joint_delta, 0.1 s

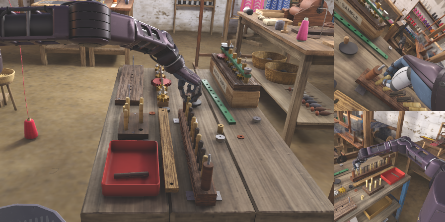R joints 100 35 -119 76 -114 54 -106, 649 -217 93, 0 0 -100, 94 -33 0, 4, tips 13 30 104, 20 47 105, 5 46 105, -8 36 47, -17 34 44. Torso joints 610. Base. Camera 218 -1013 482, 37 82 -43, 92 -39 5

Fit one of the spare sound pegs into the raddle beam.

R496502498505493497507496t501510497i499494498m500496498r500500499l500501500 B500500500
